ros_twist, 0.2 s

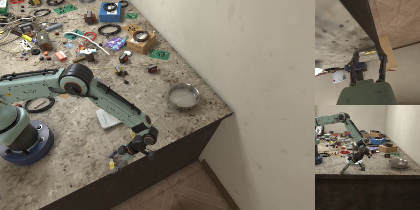R 25 -339 17, -37 59 -72, -84 -54 0, 48. Camera -155 -532 681, 59 13 -80, 28 -96 5

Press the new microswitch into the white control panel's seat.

twist: {linear: {x: 0.000, y: 0.000, z: 0.000}, angular: {x: 0.00, y: 0.00, z: 0.00}}
gripper: {position: 0.032}
